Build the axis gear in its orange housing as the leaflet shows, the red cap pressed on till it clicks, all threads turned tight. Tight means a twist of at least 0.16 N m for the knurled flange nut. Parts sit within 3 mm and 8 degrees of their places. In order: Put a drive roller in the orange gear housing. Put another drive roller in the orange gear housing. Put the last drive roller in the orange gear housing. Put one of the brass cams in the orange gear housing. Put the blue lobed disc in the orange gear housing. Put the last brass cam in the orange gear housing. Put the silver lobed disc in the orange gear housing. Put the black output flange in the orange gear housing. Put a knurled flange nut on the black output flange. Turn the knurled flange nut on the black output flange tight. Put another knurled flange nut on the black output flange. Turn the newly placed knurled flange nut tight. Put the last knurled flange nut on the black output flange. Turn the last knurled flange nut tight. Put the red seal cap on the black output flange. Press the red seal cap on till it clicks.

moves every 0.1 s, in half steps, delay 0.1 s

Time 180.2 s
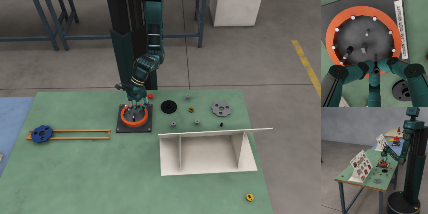C551 R460742453500600500571500570006t500491652i512507652m490506652e482717521

R500518500t501506497m510497495
R500516500t501506497m510497495
R500510500t501506497m510497495
Rt501506497m510497495
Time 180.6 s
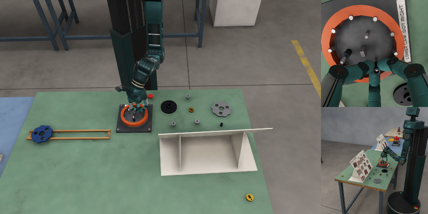C551 R460746452500600500571500570006t500491652i512507652m490506652e482717523

Rt501506497m510497495
Rt501506497m510497495
Rt501505498i492495496m508498496
Rt500502499i497498499m503499499
Rt500499500i501500500m499500500
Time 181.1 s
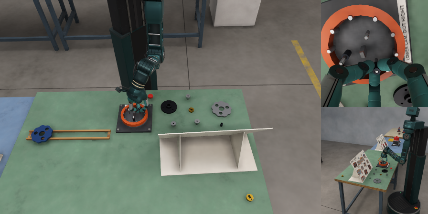C551 R460746452500600500571500570006t500491653i512507652m490506652e482717523

Rt500499500i501501500m499501500
Rt500498500i501501500m498501500
Rt500498500i502501500m498501500
Rt500493500i504503500m496503500
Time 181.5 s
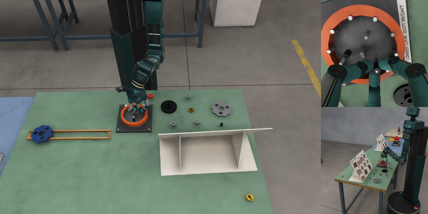C551 R460746452500600500571500570010t500489653i514508652m488507653e482717523

hold
Ri502501500
Ri499500500
Ri498499500
hold
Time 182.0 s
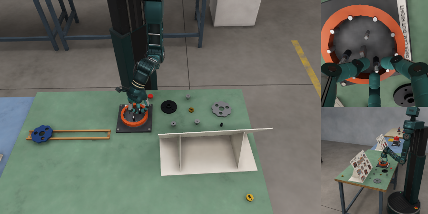C551 R460746452500600500571500570020t500482653i517510652m485509653e482717523

hold
R501478501t500494500i504502500m495503500
R504454499t500493500i505503500m494503500
R524444484i505503500
R549448470500502500500
